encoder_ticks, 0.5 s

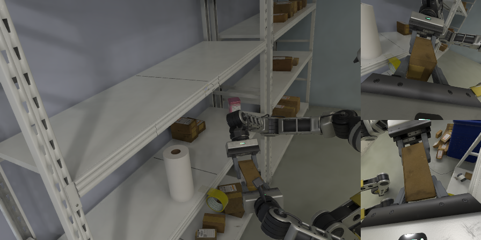R joints 68 50 -41 93 -74 84 -36, 497 -173 718, 17 71 -68, 97 -23 1, 52. L joints 69 8 -48 61 -58 70 -65, 511 -110 725, -22 -96 -18, -97 23 -1, 51. Torso joints 20. Camera 874 564 1360, -20 -88 -44, -95 28 -13
2824,2613,1582,3109,1203,3009,1637,52,2829,2137,1497,2745,1384,2849,1307,51,20

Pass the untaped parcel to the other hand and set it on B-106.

2824,2614,1582,3109,1202,3009,1638,48,2832,2133,1497,2736,1387,2857,1301,90,20
